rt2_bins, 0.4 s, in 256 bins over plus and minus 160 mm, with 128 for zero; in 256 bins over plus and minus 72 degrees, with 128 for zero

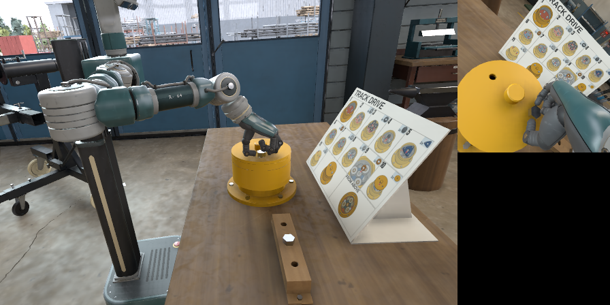R 470 -378 131, -2 0 -100, 100 -2 -2, 17, tips 17 25 106, 17 69 108, 7 44 74, -10 41 65, -22 40 59. Base. Camera 305 -1056 453, 10 91 -40, 99 -13 -6

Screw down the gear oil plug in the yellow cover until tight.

0 129 129 129 128 127 192 229 129 132 128 129 124 128 128 128 128 128 128 128 128 128 129 128 128 128
